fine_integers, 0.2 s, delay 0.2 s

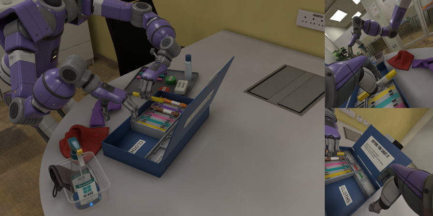R 523 -346 212, 8 2 -100, 96 26 8, 72, tips 15 3 124, 21 90 126, 4 91 125, -13 91 121. L 512 -92 139, -13 -29 -95, 24 92 -31, 12, tips 15 -33 124, 21 -60 126, 4 -59 125, -12 -57 122. Base. Camera 966 -1146 847, -28 78 -56, 95 32 -4
52282,-34607,21212,18774,24505,973,7206,1514,332,12439,2142,9000,12580,412,9076,12536,-1273,9125,12146,51163,-9178,13890,-3922,-29922,4658,1185,1521,-3253,12437,2058,-5984,12567,414,-5893,12495,-1248,-5659,12182,0,0,0

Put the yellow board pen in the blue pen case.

52288,-34634,21274,18773,24507,994,7193,1519,317,12437,2137,8966,12578,416,9043,12538,-1266,9091,12144,53907,-14697,14602,-4456,-29746,5499,0,1461,-4748,11941,2007,-5079,12239,426,-5630,12392,-1283,-5486,12114,13,-8,-2
